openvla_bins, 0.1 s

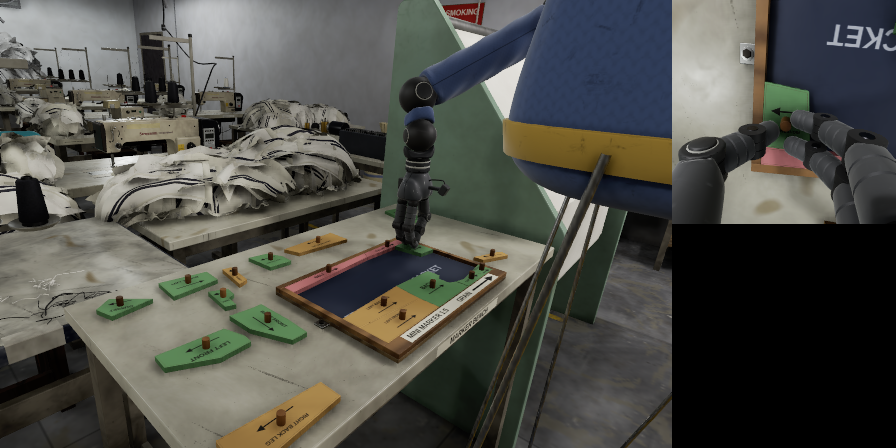R 200 36 1087, 0 94 34, -66 25 -71, 7, tips 0 -16 177, 15 16 178, -15 11 177. Base. Camera 427, 5 -94 -33

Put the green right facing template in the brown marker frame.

128 128 128 128 128 128 17 128 128 128 128 129 128 128 129 128 128 128 128
